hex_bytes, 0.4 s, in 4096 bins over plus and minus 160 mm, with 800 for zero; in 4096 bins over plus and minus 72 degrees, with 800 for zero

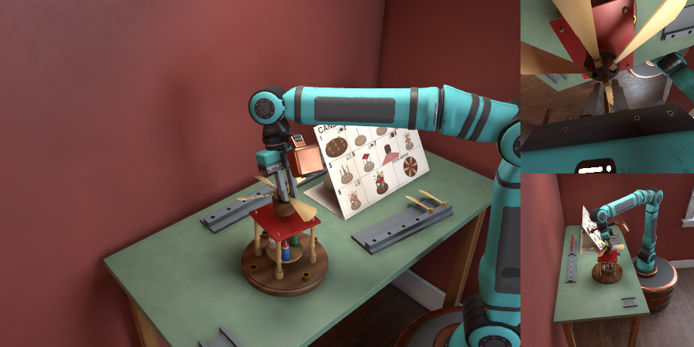R 45 705 954, 19 94 -30, 86 -1 52, 18. Camera 961, -2 56 83, 100 4 0

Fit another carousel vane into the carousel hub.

7CE7FD785800800800CAE
